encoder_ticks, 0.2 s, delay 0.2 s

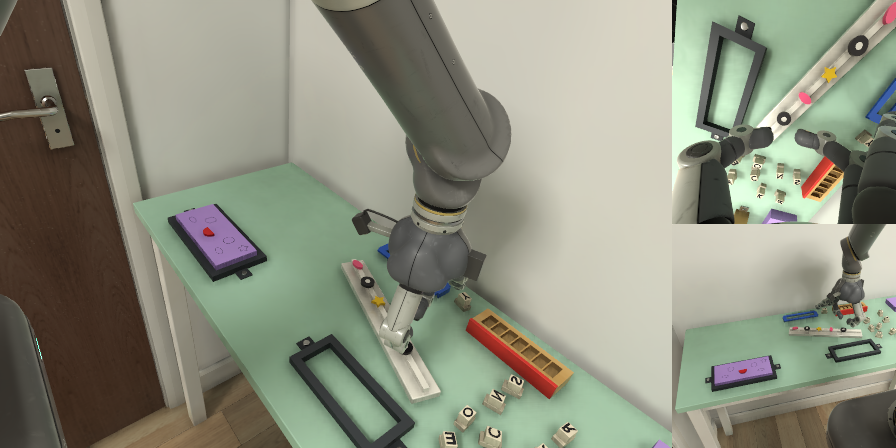R joints 2 28 -7 109 -8 50 -45, 567 -69 70, 0 0 -100, 94 34 0, 25, tips 0 -25 158, 30 124 158, 0 24 160, -30 120 161. Torso joints 699. Camera 206 -307 509, 55 62 -56, 78 -62 7
2073,2367,1972,3291,1951,2618,1540,25,0,-25,158,30,124,158,0,24,160,-30,120,161,699

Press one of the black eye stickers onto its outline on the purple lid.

2078,2404,1978,3298,1971,2568,1552,26,0,-25,158,30,126,156,0,23,160,-30,124,157,699
